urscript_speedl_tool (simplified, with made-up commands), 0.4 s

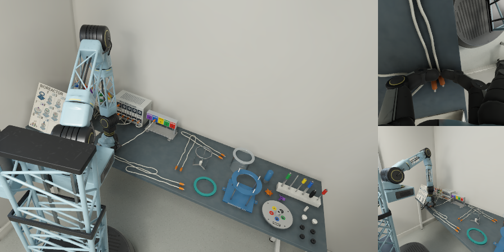R -307 1210 1104, -4 100 -5, -61 -6 -79, 4, tips 0 -17 155, 30 124 157, 0 10 160, -30 124 158. Base. Camera 2015, 11 62 78, 98 -17 0

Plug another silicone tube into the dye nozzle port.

speedl(in_tool([0.000, 0.000, 0.000, 0.00, 0.00, 0.00]), a=5)
rq_move(255)
set_thumb([0.000, 0.000, 0.000])
set_index([0.000, 0.000, 0.000])
set_middle([0.000, -0.016, 0.001])
set_ring([0.000, 0.000, 0.000])
set_base([0.000, 0.000, 0.000])
